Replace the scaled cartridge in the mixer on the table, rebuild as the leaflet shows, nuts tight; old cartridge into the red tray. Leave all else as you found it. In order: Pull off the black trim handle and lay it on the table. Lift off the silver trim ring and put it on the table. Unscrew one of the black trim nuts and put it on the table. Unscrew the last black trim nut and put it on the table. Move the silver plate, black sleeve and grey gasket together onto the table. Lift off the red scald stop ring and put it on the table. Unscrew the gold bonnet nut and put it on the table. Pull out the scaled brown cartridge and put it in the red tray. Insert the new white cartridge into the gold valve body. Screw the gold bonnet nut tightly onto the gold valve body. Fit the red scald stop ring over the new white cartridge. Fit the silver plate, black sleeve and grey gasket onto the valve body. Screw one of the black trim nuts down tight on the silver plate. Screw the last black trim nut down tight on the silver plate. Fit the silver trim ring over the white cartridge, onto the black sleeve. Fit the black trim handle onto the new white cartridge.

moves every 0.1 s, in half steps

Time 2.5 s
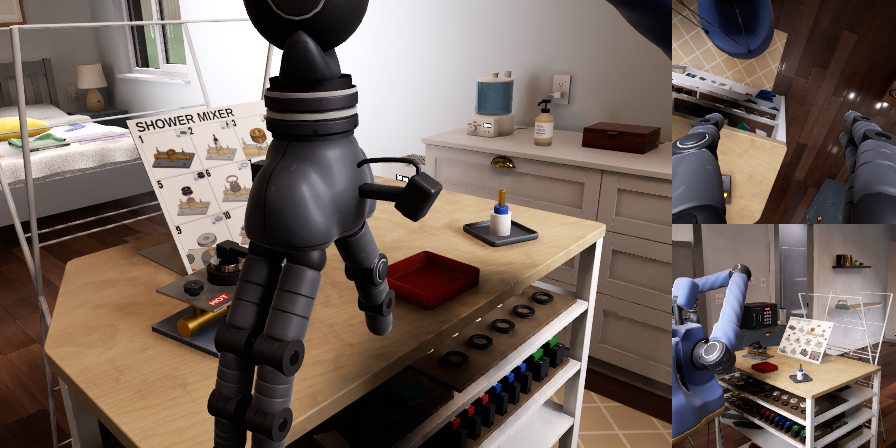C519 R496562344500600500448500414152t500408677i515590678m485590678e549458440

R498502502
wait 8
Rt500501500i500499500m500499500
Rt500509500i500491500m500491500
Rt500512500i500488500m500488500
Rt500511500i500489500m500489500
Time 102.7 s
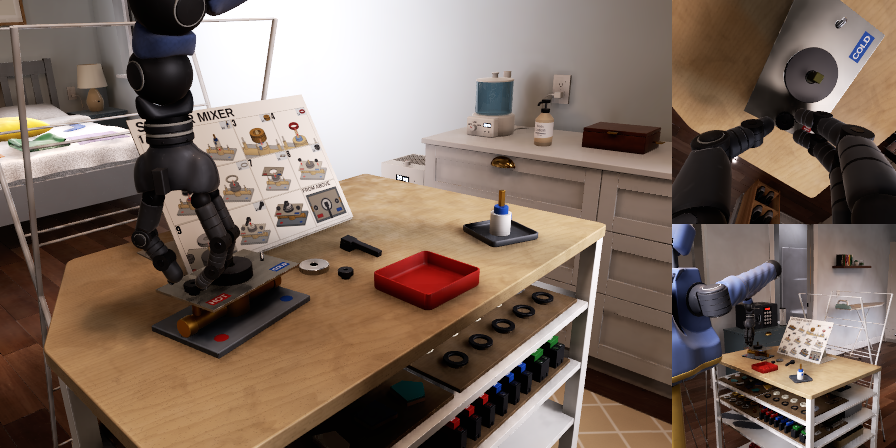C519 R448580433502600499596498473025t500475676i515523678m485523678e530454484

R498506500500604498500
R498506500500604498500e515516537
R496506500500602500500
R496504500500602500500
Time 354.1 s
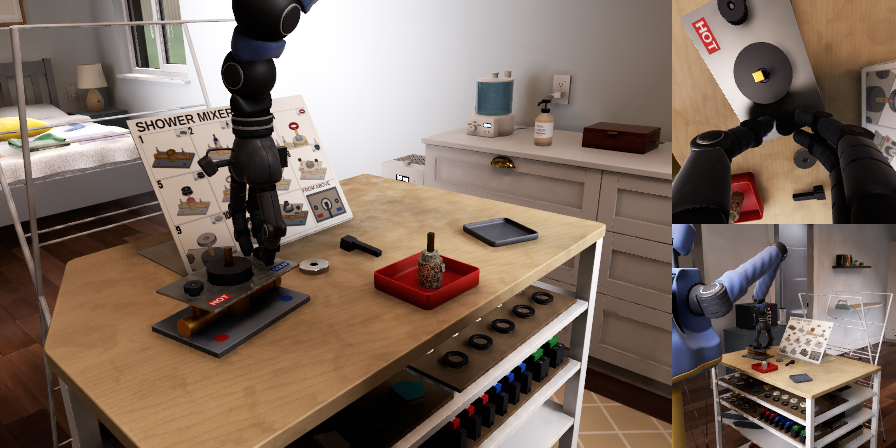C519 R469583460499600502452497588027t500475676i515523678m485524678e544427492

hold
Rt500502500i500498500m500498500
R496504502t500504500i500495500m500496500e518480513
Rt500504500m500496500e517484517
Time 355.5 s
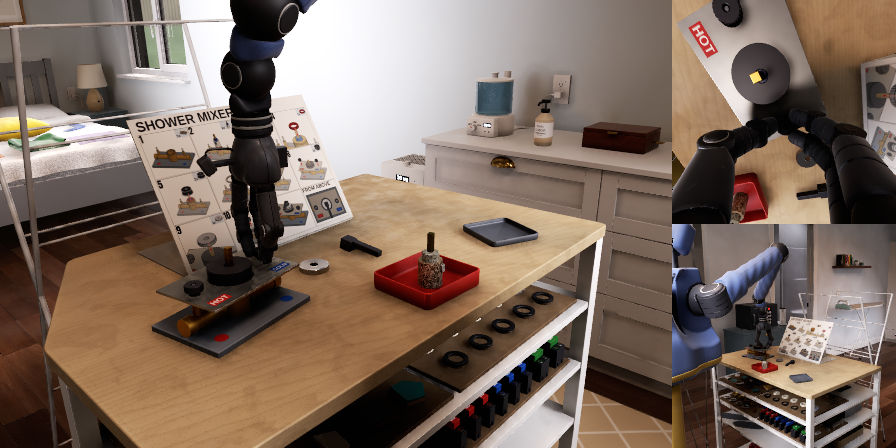C519 R469583460499600502456498590012t500481676i515516677m485516677e544430495

R496504502500602500500i500490496
R496504502500608500500
R496504500500608500500
R496504500500608498500
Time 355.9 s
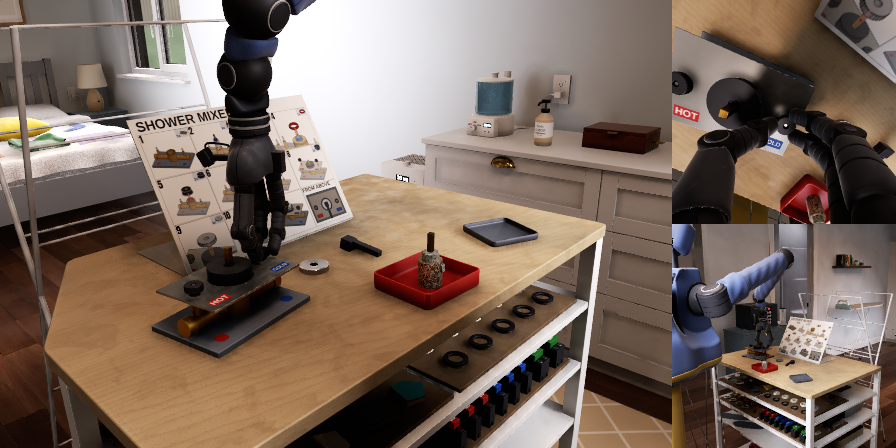C519 R468583460500600502527498596012t500481676i515516677m485516677e545439502

R496504500500608498500e517520535
R496504502500608500500
R498504502500608500500
R498504502500604498500e519520535
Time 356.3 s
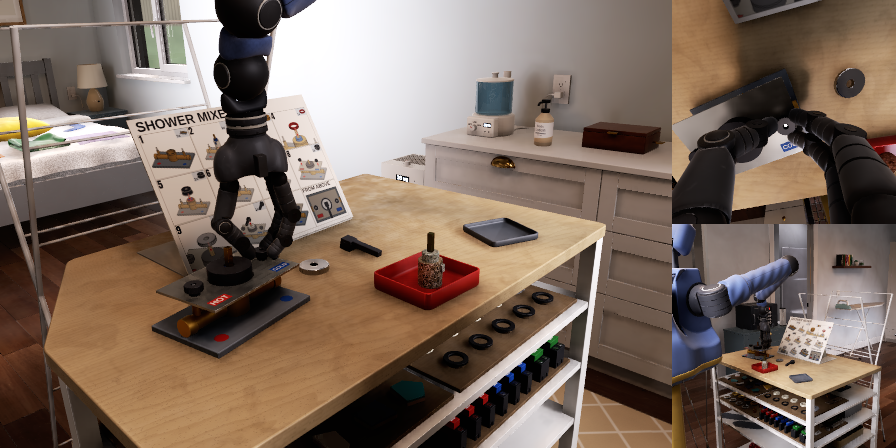C519 R468583461502600501592498540012t500481676i515515677m485516677e546448509

R498504502500604498500
R498504500502602500500
R498504500500604500500e523518535
R498504500500604498500
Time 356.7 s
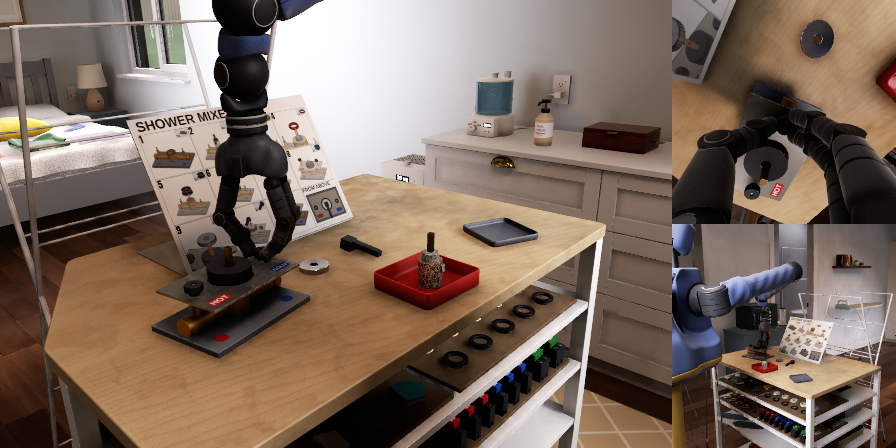C519 R468583461502600499594498465012t500481676i515515677m485516677e548456514

R500504500500604498500
R500504500500602500500
R500504500500602500500e525518533
R500504500500600500500
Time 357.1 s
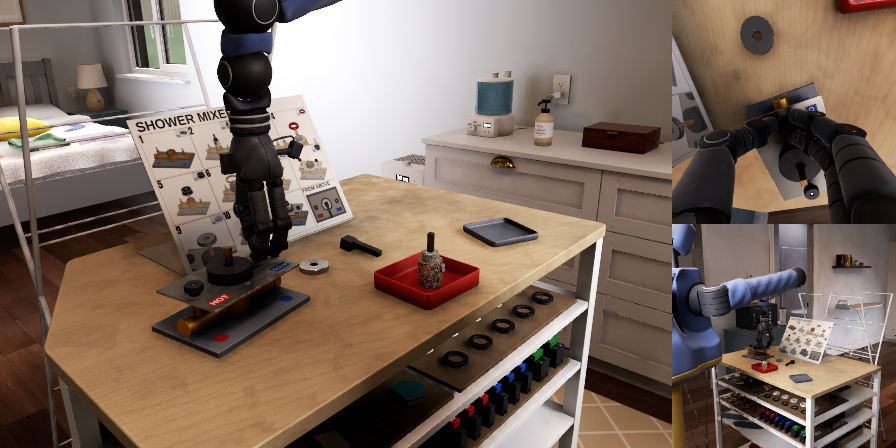C519 R468583462501600498553498415012t500481676i515515677m485516677e550464519

R500504500500600498500
R500504498500598498500e521516527
R498504498500598500500
R498502498500598500500e521512525
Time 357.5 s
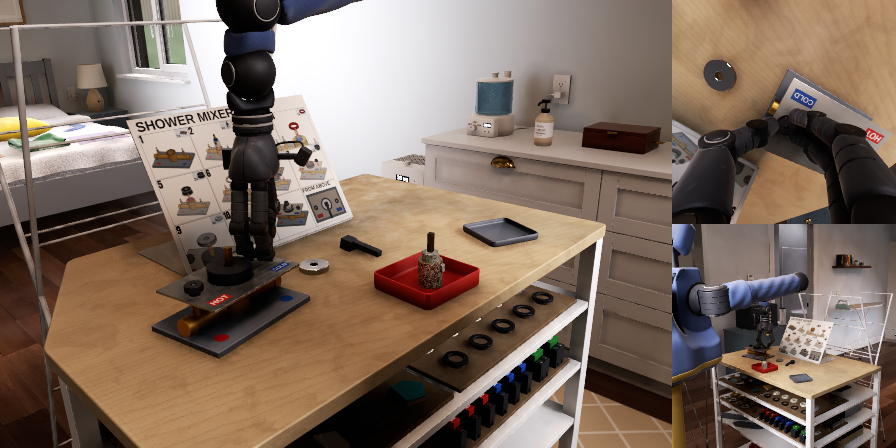C519 R469583462499600498474498404012t500482676i515515677m485516677e552471522

R498504498500600500500
R498504498500598500500e515510517
R498502498500598500500
R498504498500598500500
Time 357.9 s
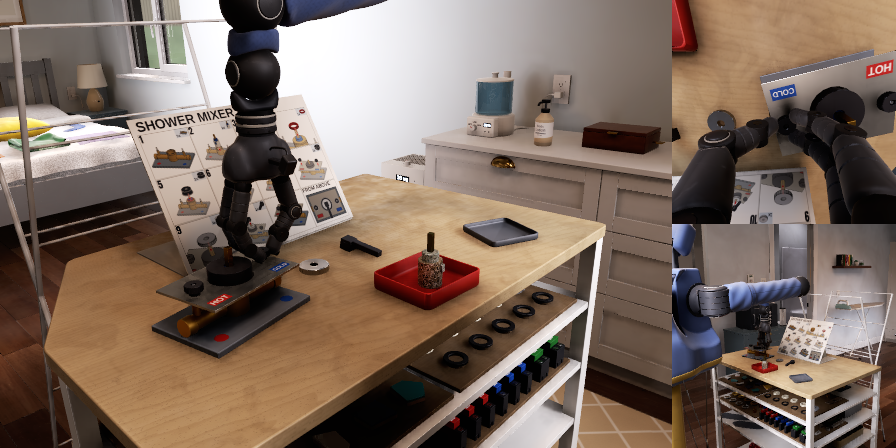C519 R469583461498600499416497445012t500482676i515516677m485517678e553477524

R496504498500600500500e510508510
R496502498500596500500
R496502498500592500500e510488510
R496504498500586500500
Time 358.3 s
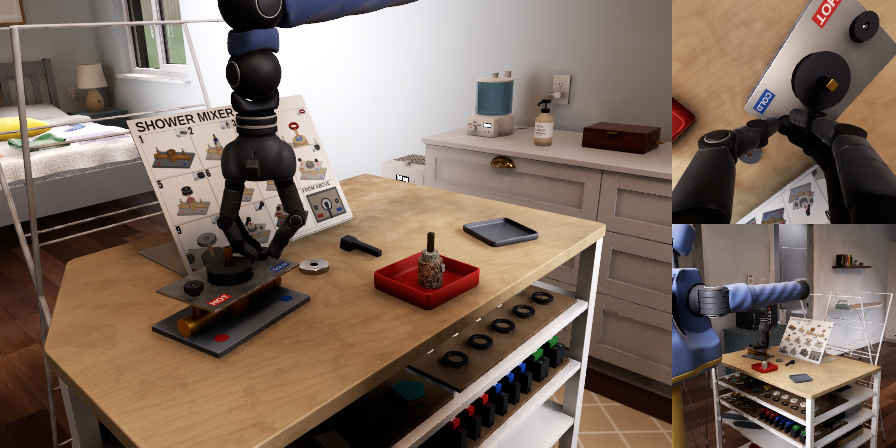C519 R469583461497600501401497513012t500482676i515516677m485517678e553480524

R496504500500556500500
hold
hold
hold
R496504500500500500500
